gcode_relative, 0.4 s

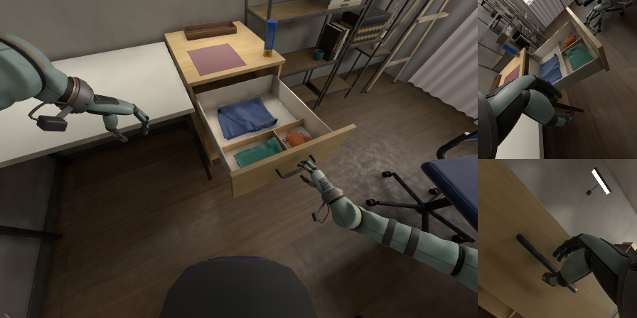R 497 -238 699, 70 32 -64, 59 27 77, 36, tips 13 15 104, 18 64 105, 3 63 105. L 484 267 923, -10 10 -99, -70 70 14, 35, tips 13 -15 104, 18 -63 105, 4 -63 105. Base. Head 0 42. Camera 213 0 1232, 54 0 -84, 0 -100 0

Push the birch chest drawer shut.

T1 G91 G1 X13.9 Y6.1 Z-10.2 A0.0 B-0.2 C0.0 S35.9
T2 G91 G1 X0.0 Y0.0 Z0.0 A0.0 B0.0 C0.0 S34.7
